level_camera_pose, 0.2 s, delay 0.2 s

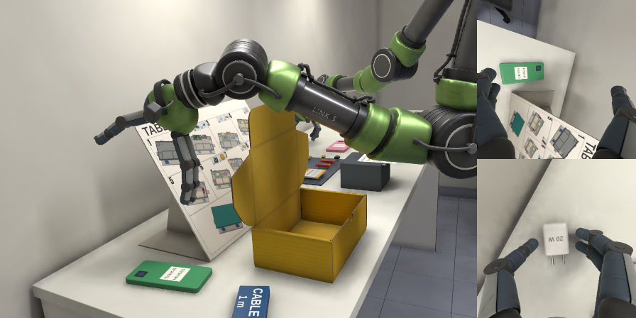R 235 370 1660, -4 90 44, 100 0 9, 58, tips 0 -38 145, 12 37 146, -12 37 146. L -173 183 657, -54 84 2, -79 -52 32, 126, tips 0 92 135, 12 -91 136, -12 -91 136. Base. Camera 1200, -2 26 97, 100 8 0
R559593665496590544600500509058t500500500i500500500m500500500 L457546414446584502421448532126t500500500i500500500m500500500 B500500500

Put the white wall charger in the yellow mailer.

R559595666496590544600501509057t500502500i500498500m500498500
